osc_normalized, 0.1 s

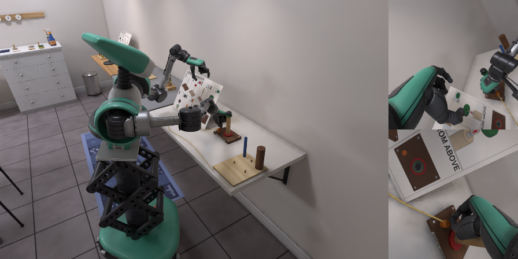R 537 191 48, 19 -17 -97, 58 81 -3, 0, tips 12 50 118, 16 54 124, 7 44 68, -10 40 60, -21 40 55. L 443 304 330, 31 -8 -95, -86 40 -31, 43, tips 15 -7 120, 15 -87 121, 6 -43 75, -10 -40 66, -21 -39 60. Base. Camera 299 -1115 840, 5 85 -52, 100 -8 -4

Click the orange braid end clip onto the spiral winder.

[0.000, 0.000, 0.000, 0.000, 0.000, 0.000, 1.00, 0.000, 0.000, 0.000, 0.000, 0.000, 0.000, 0.000, 0.000, 0.000, 0.000, 0.000, 0.000, 0.000, 0.000, 0.000, 0.000, 0.000, 0.000, 0.000, 0.000, 0.000, 0.08, 0.000, 0.000, 0.000, 0.000, 0.000, 0.000, 0.000, 0.000, 0.000, 0.000, 0.000, 0.000, 0.000, 0.000, 0.000, 0.000, 0.000, 0.000]
